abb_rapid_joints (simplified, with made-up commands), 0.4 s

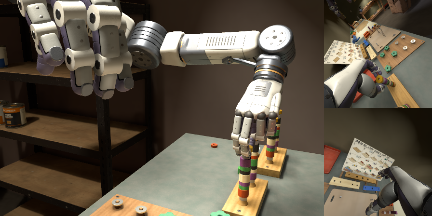R joints 79 6 -67 80 -140 94 -118, 634 53 355, 0 0 -100, 100 0 0, 96, tips 15 -12 123, 21 106 124, 4 106 125, -13 107 122, -28 104 102. L joints 45 45 -19 50 81 -95 -91, 567 459 151, -1 1 -100, -21 98 1, 26, tips 15 -26 124, 24 -67 126, 7 -68 125, -10 -42 56, -22 -42 51. Torso joints 855. Camera 870 -72 387, -70 67 -25, 69 72 0
T_ROB_R: MoveAbsJ [79.0,5.6,-66.5,80.2,-139.8,94.1,-117.7], v10, fine, tool0;
T_ROB_R: g_MoveTo 96.0;
T_ROB_R: Set_thumb [15.0,-12.0,123.1];
T_ROB_R: Set_index [21.1,105.6,124.2];
T_ROB_R: Set_middle [4.0,106.3,125.3];
T_ROB_R: Set_ring [-12.5,106.7,121.6];
T_ROB_R: Set_little [-28.1,104.4,102.2];
T_ROB_L: MoveAbsJ [44.9,44.8,-19.3,49.6,81.4,-95.1,-91.0], v10, fine, tool0;
T_ROB_L: g_MoveTo 26.4;
T_ROB_L: Set_thumb [15.0,-26.0,124.2];
T_ROB_L: Set_index [24.4,-67.3,125.7];
T_ROB_L: Set_middle [6.7,-67.6,125.2];
T_ROB_L: Set_ring [-9.9,-42.3,56.1];
T_ROB_L: Set_little [-21.6,-41.6,50.8];
Set_torso [854.7];

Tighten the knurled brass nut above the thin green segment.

T_ROB_R: MoveAbsJ [79.0,5.5,-66.6,80.0,-139.8,94.0,-117.8], v10, fine, tool0;
T_ROB_L: MoveAbsJ [20.4,51.1,-7.2,80.5,70.3,-67.2,-32.7], v400, fine, tool0;
T_ROB_L: g_MoveTo 28.7;
T_ROB_L: Set_thumb [15.2,-25.5,124.2];
T_ROB_L: Set_index [24.3,-69.4,125.6];
T_ROB_L: Set_middle [6.7,-68.6,125.1];
T_ROB_L: Set_ring [-9.8,-40.9,63.5];
T_ROB_L: Set_little [-20.7,-39.4,57.2];
